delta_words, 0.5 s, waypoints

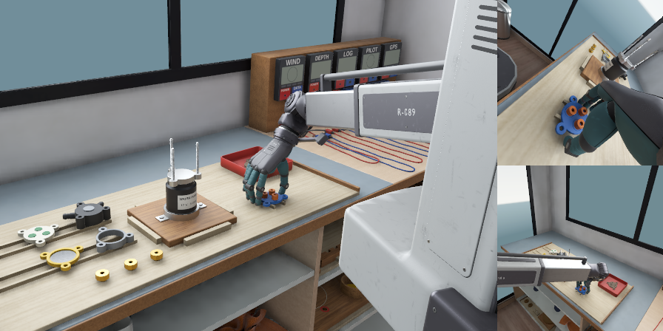R 69 547 1141, 1 100 0, -77 0 -64, 66, tips 15 6 122, 21 88 123, 4 88 123, -12 89 119, -27 89 104. Base. Camera 572, 1 38 92, 100 -3 0

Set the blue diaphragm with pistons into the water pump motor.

R right 0 tipaway 0 close 25t500505500i500491501m500491500r500487500l500491503 B500500500
